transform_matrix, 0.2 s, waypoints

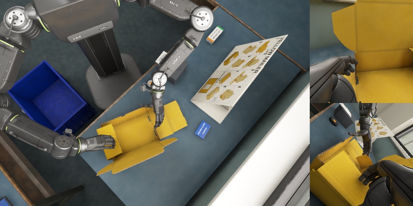R 553 -142 97, 24 19 -95, 3 98 20, 52, tips 12 7 104, 17 72 105, 3 72 105, -11 72 102, -23 74 92. L 513 85 69, 13 -65 -75, -99 -16 -3, 81, tips 15 26 93, 23 -106 93, 3 -100 99, -10 -98 97, -24 -95 80. Base. Camera 704 26 1045, -24 11 -96, 41 91 1
right matrix: -0.971 0.029 0.238 0.553 0.075 0.979 0.189 -0.142 -0.228 0.201 -0.953 0.097; gripper: 0.052; thumb: 0.012 0.007 0.104; index: 0.017 0.072 0.105; middle: 0.003 0.072 0.105; ring: -0.011 0.072 0.102; little: -0.023 0.074 0.092
left matrix: 0.104 -0.987 0.126 0.513 -0.743 -0.161 -0.649 0.085 0.661 -0.026 -0.750 0.069; gripper: 0.081; thumb: 0.015 0.026 0.093; index: 0.023 -0.106 0.093; middle: 0.003 -0.100 0.099; ring: -0.010 -0.098 0.097; little: -0.024 -0.095 0.080
base: 0.000 0.000 0.000

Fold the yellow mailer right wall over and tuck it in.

right matrix: -0.971 0.029 0.237 0.555 0.075 0.979 0.188 -0.142 -0.227 0.200 -0.953 0.096; index: 0.018 0.073 0.106; middle: 0.004 0.072 0.105; ring: -0.011 0.073 0.102
left matrix: 0.156 -0.983 0.092 0.514 -0.740 -0.178 -0.649 0.086 0.654 0.033 -0.755 0.063; thumb: 0.013 0.022 0.095; index: 0.018 -0.103 0.095; ring: -0.010 -0.099 0.097
